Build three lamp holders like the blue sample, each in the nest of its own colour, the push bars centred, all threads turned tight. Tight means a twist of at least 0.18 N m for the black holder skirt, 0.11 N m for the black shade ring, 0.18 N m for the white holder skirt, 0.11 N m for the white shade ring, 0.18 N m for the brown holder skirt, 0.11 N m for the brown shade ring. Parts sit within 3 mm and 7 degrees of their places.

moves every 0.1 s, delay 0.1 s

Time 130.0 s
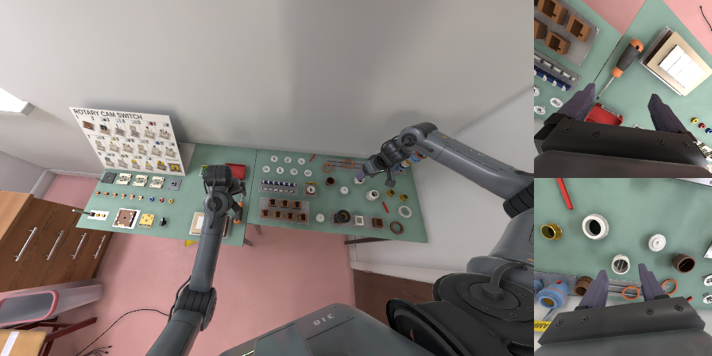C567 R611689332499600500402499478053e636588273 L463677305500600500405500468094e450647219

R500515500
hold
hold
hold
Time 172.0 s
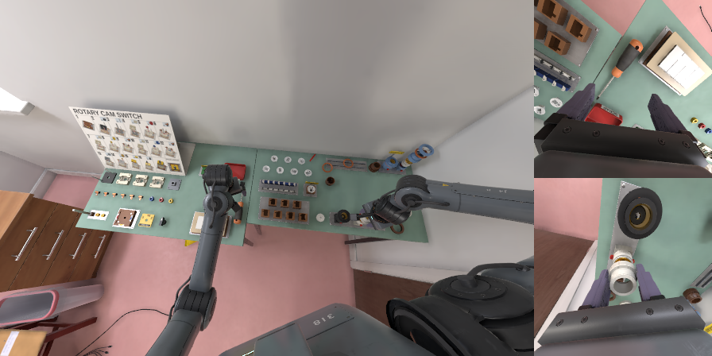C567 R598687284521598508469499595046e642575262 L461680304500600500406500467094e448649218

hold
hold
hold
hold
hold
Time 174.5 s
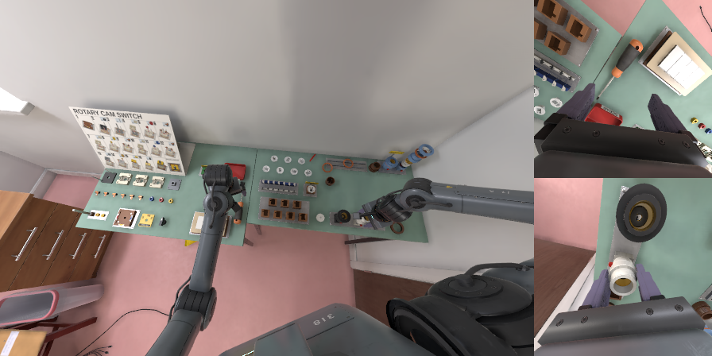C567 R598694284505600502470499595046e643570261 L461680304500600500406500467094e448649218

hold
hold
R500500500
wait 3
R500500500500500500511
hold
hold
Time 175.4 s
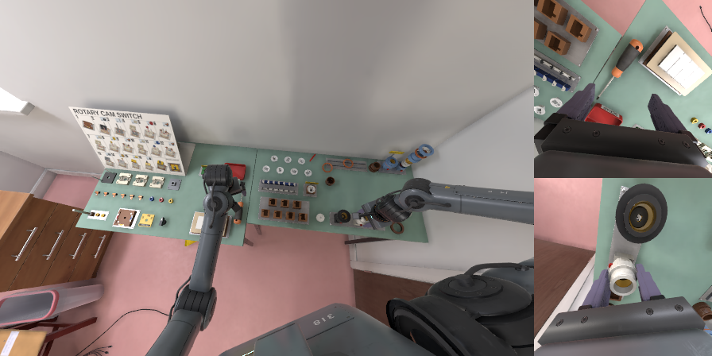C567 R601691284505600502470499595046e645568261 L463677305500600500405500468094e450646219

hold
hold
hold
R500500500499500501500
R500500499498500504500
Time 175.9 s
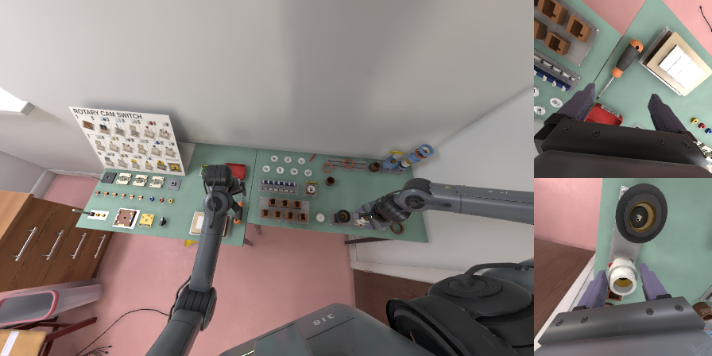C567 R598694284505600502470500595057e643571261 L461680304500600500406500467094e448649218

R500500500498500505500
hold
R500500500500500501500
hold
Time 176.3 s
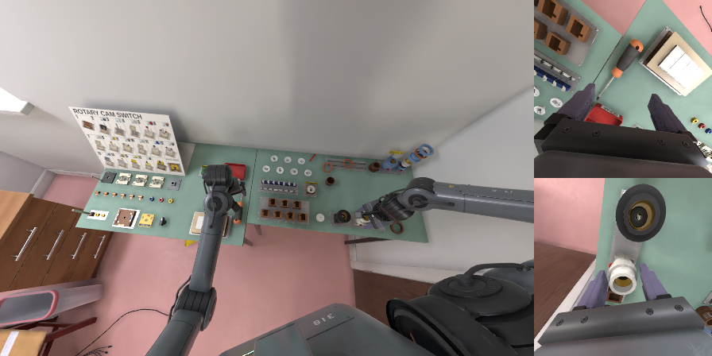C567 R601692284500600500470500595057e645566261 L463677305500600500405500468094e450646219

R501500499500500500479
hold
R500500500
hold
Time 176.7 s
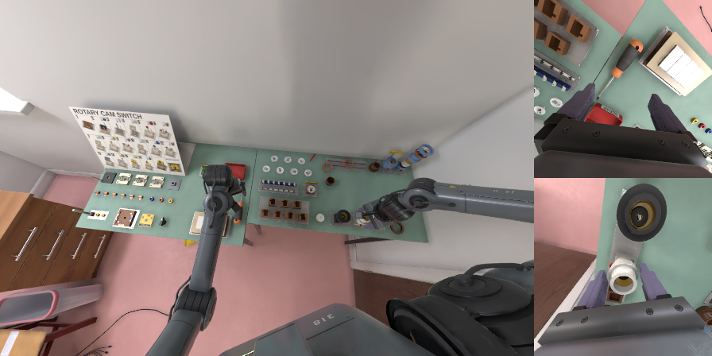C567 R598694283500600500470500595049e643568260 L461680304500600500406500467094e448649218

hold
hold
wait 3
R500501500500503500500
R500501500500522500500
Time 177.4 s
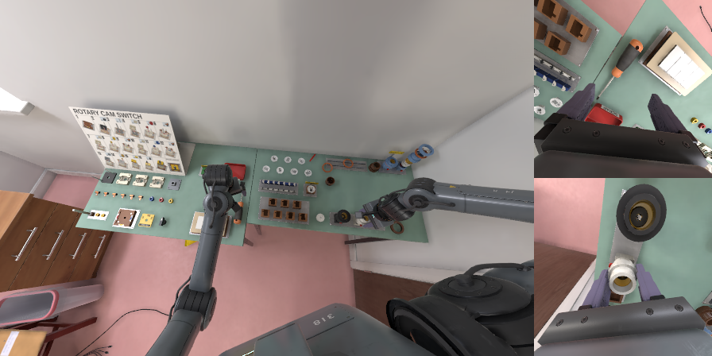C567 R598694284500600500471500596046e643569260 L461680304500600500406500467094e448649218

R500501500500542500500
R500501500500551500500
R500501500500552500500
R500501500501552500500
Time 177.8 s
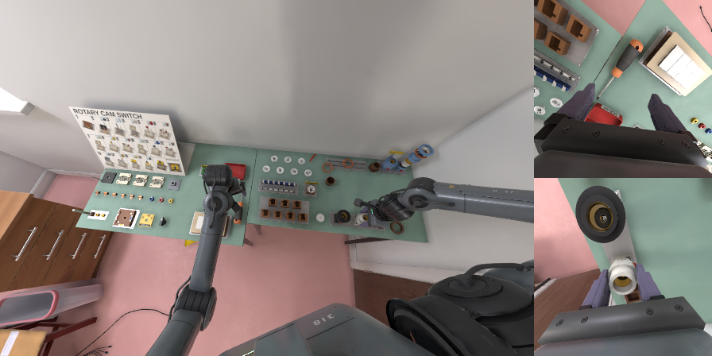C567 R598694283500600500540500592046e643569260 L461680304500600500406500467094e448649218

R500501501501553500500
R500501501500553500500
R501501501500553500500
R501501501501553500500
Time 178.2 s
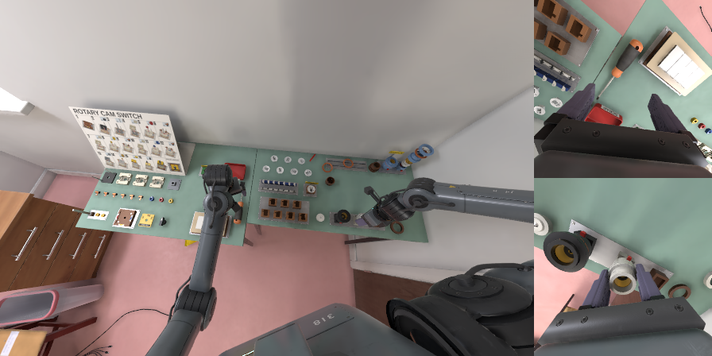C567 R598694283499600500594501535046e643569260 L461680304500600500406500467094e448649218

R501501501500552499500
R501501501500553499500
R502501501500553499500
R502501501500553500500
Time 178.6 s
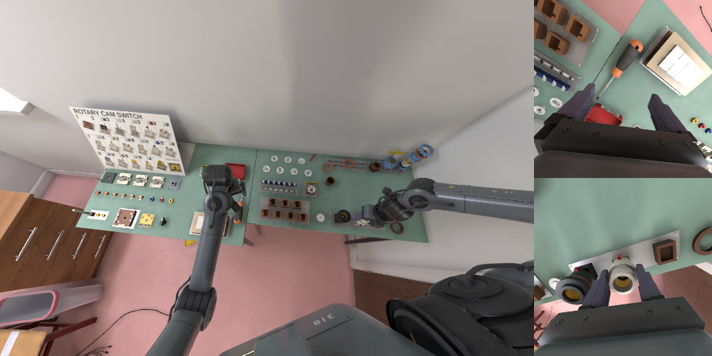C567 R600692284499600500591500458046e646566261 L463677305500600500405500468094e450646219

R502501501500553499500
R502501501500553499500
R502501501500552499500
R503501501500553499500
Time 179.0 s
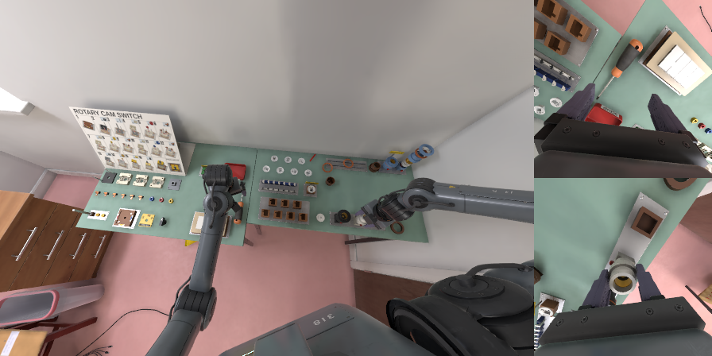C567 R598695283499600500534500406046e643569260 L461680304500600500406500467094e448649218

R503501500500553499500
R503501500500553499500
R503501500500553499500
R502501500500553500500
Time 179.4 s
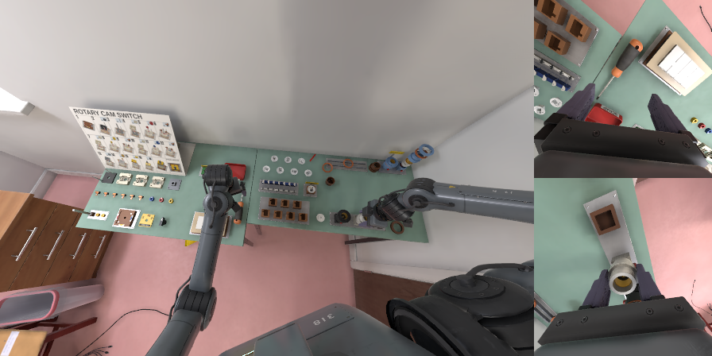C567 R600692284499600500455500411046e646566261 L463677305500600500405500468094e450646219

R502501499500552500500
R502501499500552499500
R502501499499553499500
R502501499499553500500
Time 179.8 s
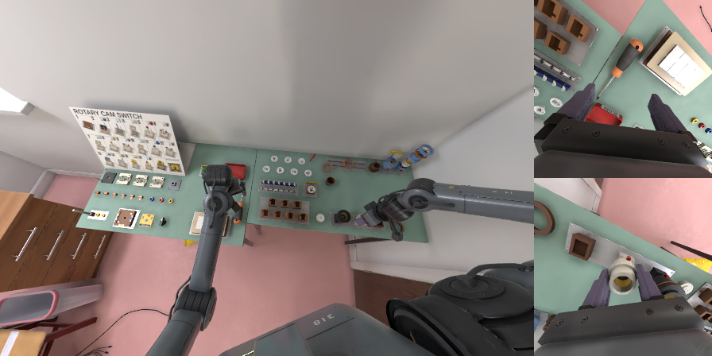C567 R600692284500600500405500469046e646566261 L463677305500600500405500468094e450646219

R502501499500552500500
R501501499500552500500
R501501499500550500500
R501501499500534500500
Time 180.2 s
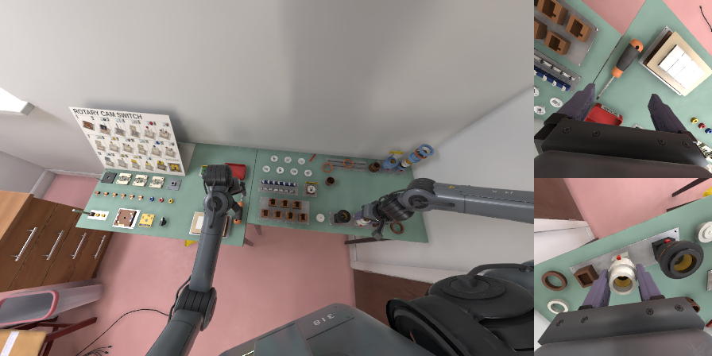C567 R601692284500600501411500545046e646566260 L463677305500600500405500468094e450646219

R501501499500517500510
R501501499500507500507
hold
hold
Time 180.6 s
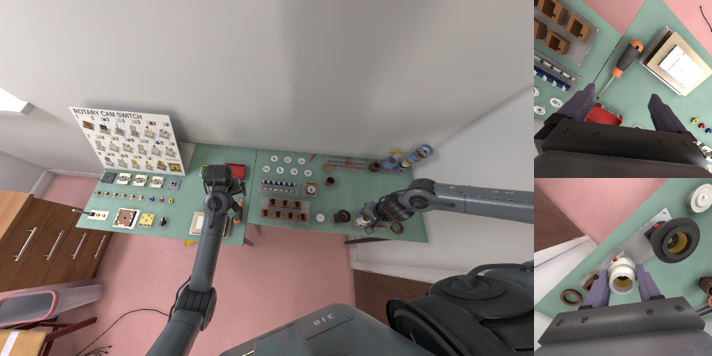C567 R601692284500600501419499559046e646566260 L463677305500600500405500468094e450646219

hold
hold
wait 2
R500500500
hold
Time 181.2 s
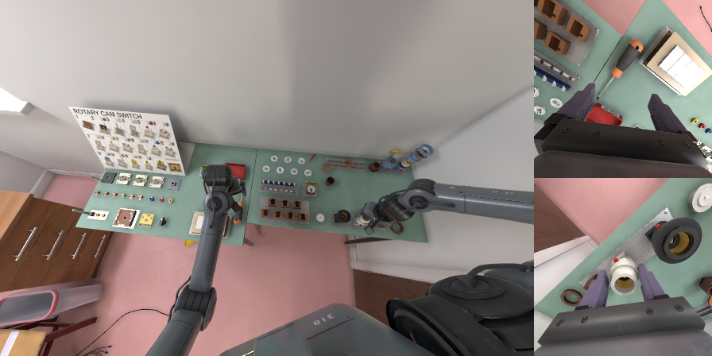C567 R598695283500600501419499559053e643569260 L461680303500600500406500467094e448649218

R500500500500496500500
R500500500500477500500
R500500500500457499500
R500500500500448499500
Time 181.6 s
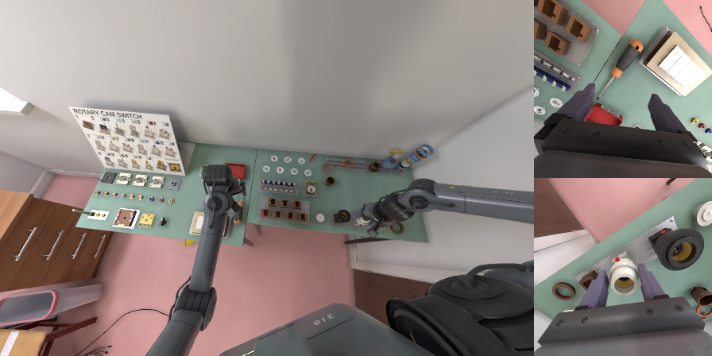C567 R598695284500600501407500537053e643569260 L461680304500600500406500467094e448649218

R499500500500447500500
R500500500500446500500
R501500500500446500500
R500500500500446499500
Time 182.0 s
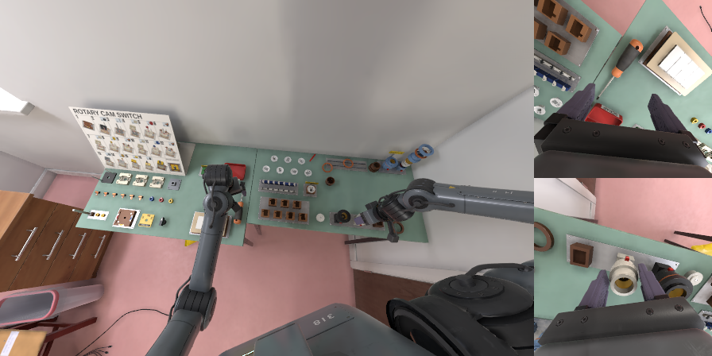C567 R598695283500600500414500449053e643569260 L461680304500600500406500467094e448649218

R500500500500447499500
R499500500500447500500
R500500500500446500500
R501500500500446500500
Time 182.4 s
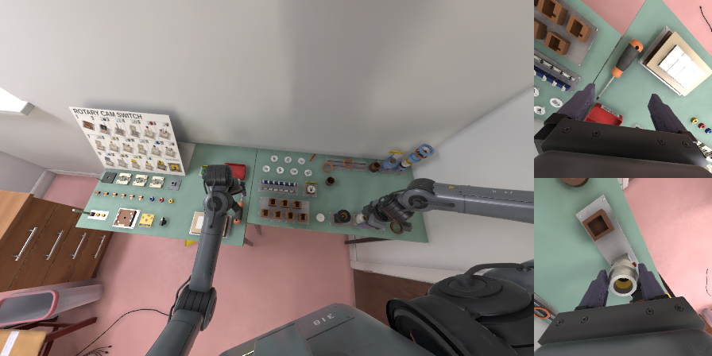C567 R598695284500600500478500402053e643569260 L461680304500600500406500467094e448649218

R500500500500447500500
R500500500500447499500
R500500500500446499500
R500500500500446500500
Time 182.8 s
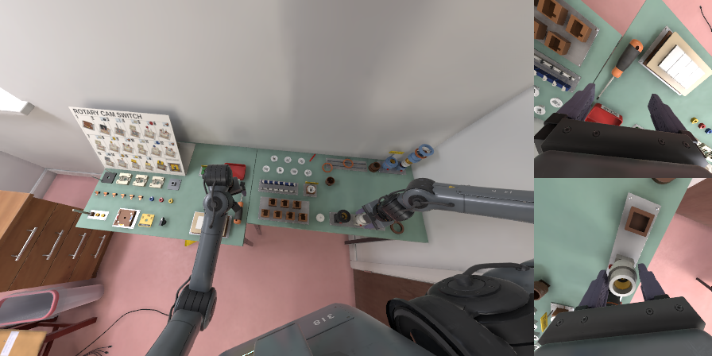C567 R601692284500600500547500412053e645566261 L463677305500600500405500468094e450646219

R500500500500447500500
R500500500500447500500
R500500500500446500500
R500500500500446500500
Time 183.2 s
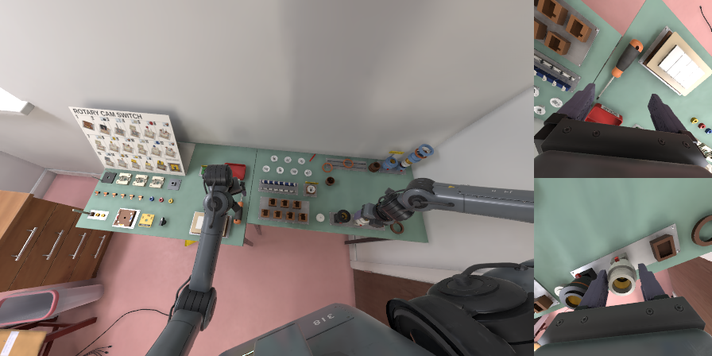C567 R601692284500600500599500484053e645566261 L463677305500600500405500468094e450646219

R500500500500446500500
R500500500500447500500
R500500500500447500500
R500500500500446500500
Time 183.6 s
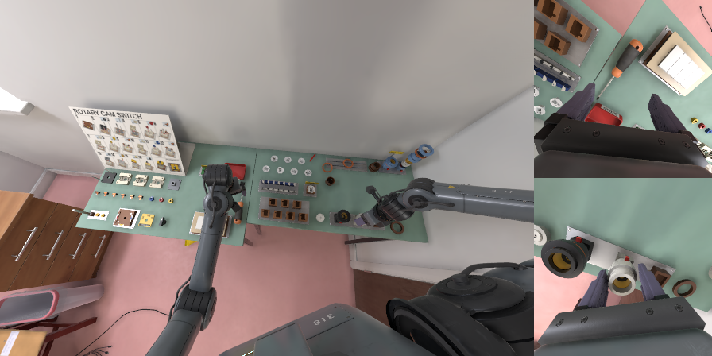C567 R598695284500600500579500561053e643569261 L461680304500600500406500467094e448649218

R500500500500446500500
R500500500500446500500
R500500500500446500500
R500500500500447500500
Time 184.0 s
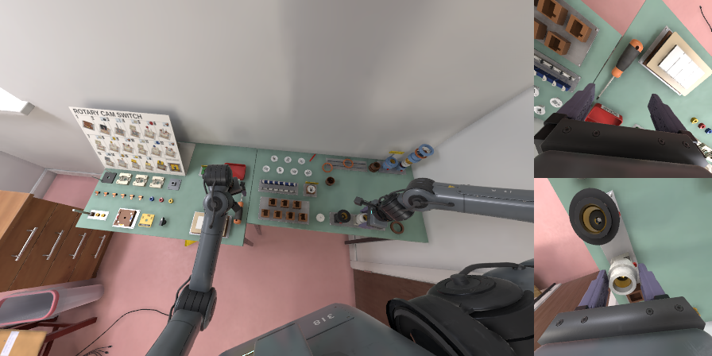C567 R598695284500600500509500600053e643569261 L461680304500600500406500467094e448649218

R500500500500450500483
R500500500500465500500
R500499500500483500500
R500499500500493500500
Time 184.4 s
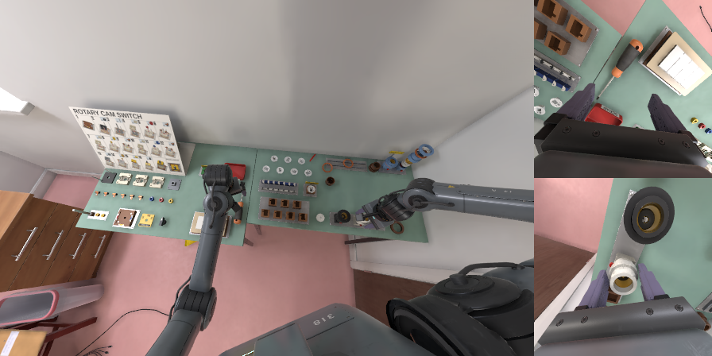C567 R598695284500600500457500590046e643568261 L461680304500600500406500467094e448649218

hold
hold
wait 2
R500500500500523500500
R500500500500546500500
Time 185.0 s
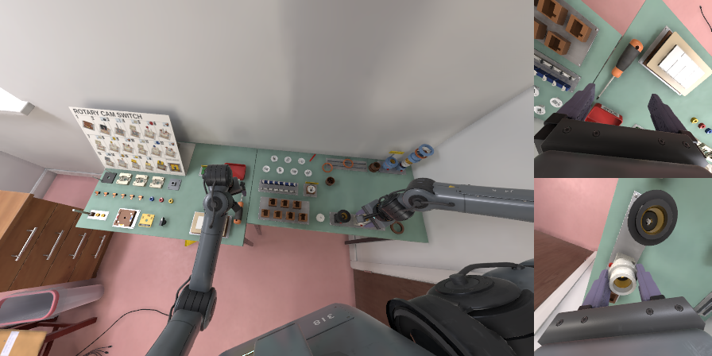C567 R601692284500600500456500590046e645565261 L463677305500600500405500468094e450646219

R500500500500553500500
R500500500500553500500
R500500500500554500500
R501500500500554500500
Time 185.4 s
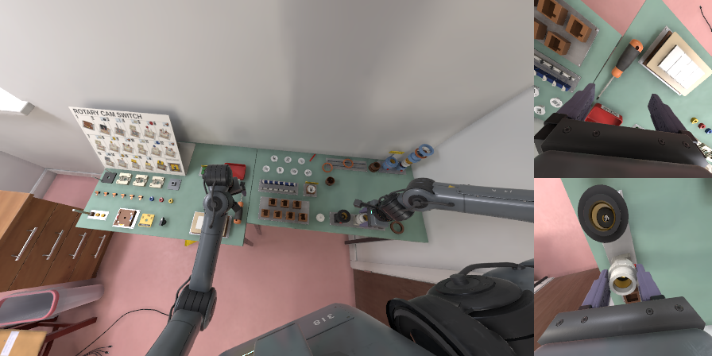C567 R598695283500600500538500593046e643569261 L461680303500600500406500467094e448649218

R501500501500554500500
R501500501500554500500
R501500501501554499500
R501500501501554499500
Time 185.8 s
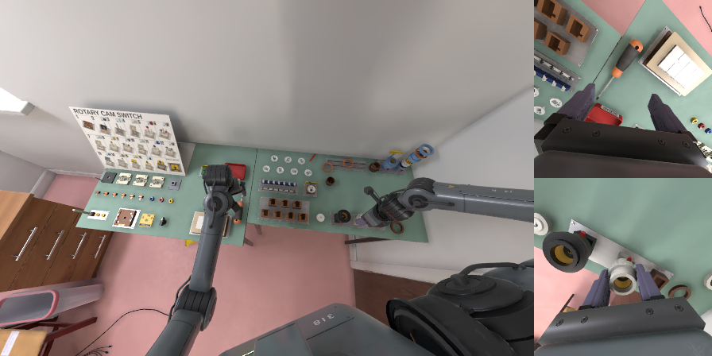C567 R598695283499600500593501536046e643569261 L461680303500600500406500467094e448649218

R501500501500554500500
R501499501500553500500
R501499501500553499500
R502500501500554499500
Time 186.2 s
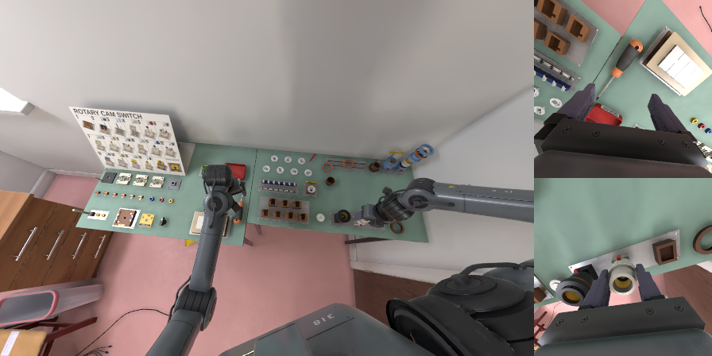C567 R598695283499600500590501456046e643569261 L461680303500600500406500467094e448649218

R502500500500554500500
R502500500500554500500
R502500500500554499500
R502500500500554499500
